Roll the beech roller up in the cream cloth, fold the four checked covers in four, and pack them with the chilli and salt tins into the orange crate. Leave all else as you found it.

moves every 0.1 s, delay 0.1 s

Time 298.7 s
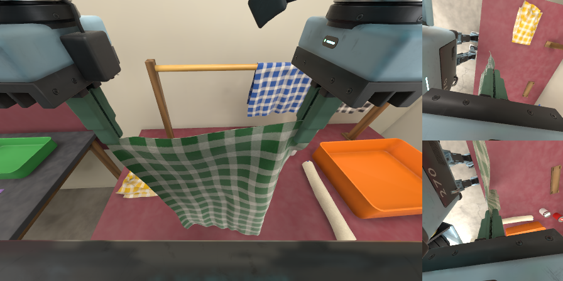C545 R530539287500600500499500600002e602511285 L461539287500600501499499600002e387501273 E500545

hold
hold
hold
hold
hold
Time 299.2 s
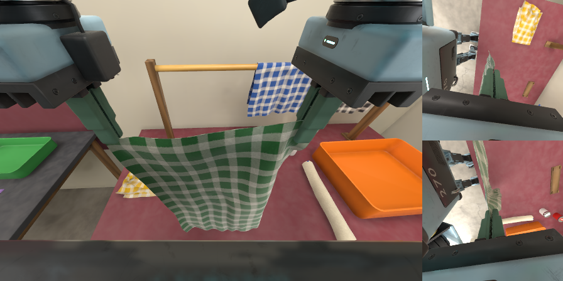C545 R530539287500600500499500600002e602511285 L461539287500600501499499600002e387501273 E500545

hold
hold
hold
hold
hold
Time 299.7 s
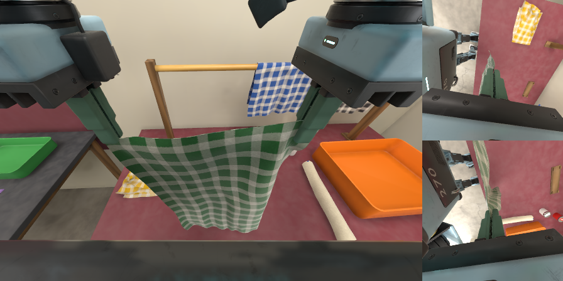C545 R530539287500600500499500600002e602511285 L461539287500600501499499600002e387501273 E500545

hold
hold
hold
hold
hold
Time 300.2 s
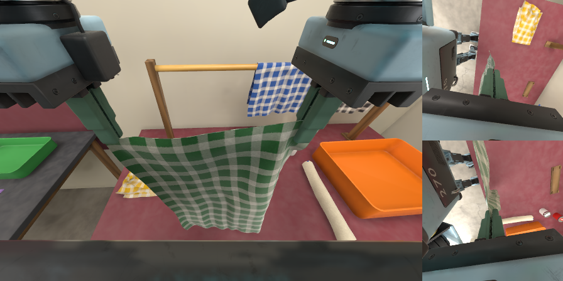C545 R530539287500600500499500600002e602511285 L461539287500600501499499600002e387501273 E500545

hold
hold
hold
hold
hold
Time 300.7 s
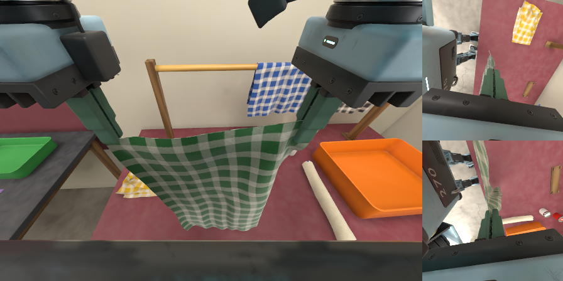C545 R530539287500600500499500600002e602511285 L461539287500600501499499600002e387501273 E500545

hold
hold
hold
hold
hold
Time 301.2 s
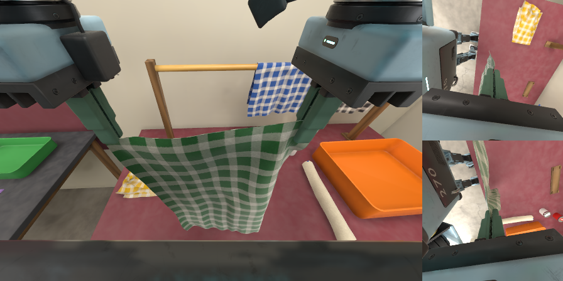C545 R530539287500600500499500600002e602511285 L461539287500600501499499600002e387501273 E500545

hold
hold
hold
hold
hold
